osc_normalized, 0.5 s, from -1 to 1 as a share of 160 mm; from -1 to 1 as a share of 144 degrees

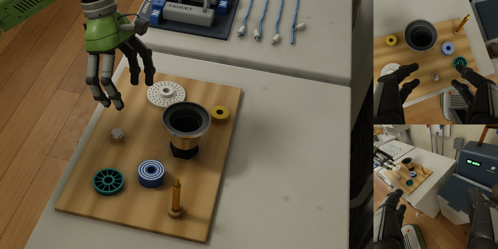R 590 -51 267, 36 70 -61, 85 -52 -10, 126, tips 18 -74 147, 18 74 147, -18 74 147, -18 -74 147. L 485 405 146, 39 -9 -92, -1 -100 9, 74, tips 18 48 147, 18 -42 147, -18 -42 147, -18 42 147. Base. Camera 944 -181 807, -34 61 -71, 85 53 5

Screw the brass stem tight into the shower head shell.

[0.000, 0.000, 0.000, 0.000, 0.000, 0.000, -1.00, 0.000, 0.000, 0.000, 0.000, 0.000, 0.000, 0.000, 0.000, 0.000, 0.000, 0.000, 0.000, 0.578, -0.366, 0.012, 0.010, 0.115, 0.034, 0.05, 0.000, -0.035, -0.004, 0.000, 0.059, -0.008, 0.000, 0.059, -0.008, 0.000, -0.059, -0.008, 0.000, 0.000, 0.000]
